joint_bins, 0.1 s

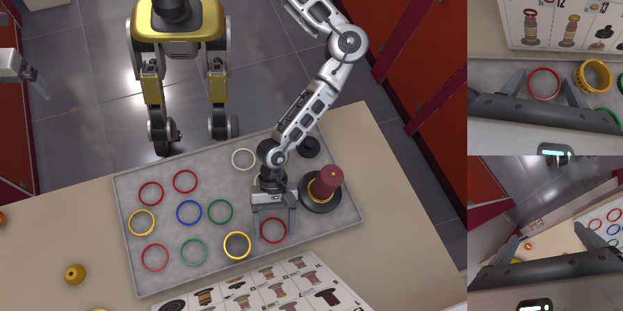R joints -14 131 21 116 -53 76 -146, 361 -299 1091, 0 0 -100, 0 100 0, 110. L joints 75 44 -102 85 32 -44 -104, 619 256 843, 70 5 -71, 6 -100 0, 75. Torso joints 416. Base. Camera 794 137 1738, -39 2 -92, 4 100 1

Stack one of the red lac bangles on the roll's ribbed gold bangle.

128 128 128 128 128 128 128 255 128 128 128 128 128 127 129 174 128 128 128 128
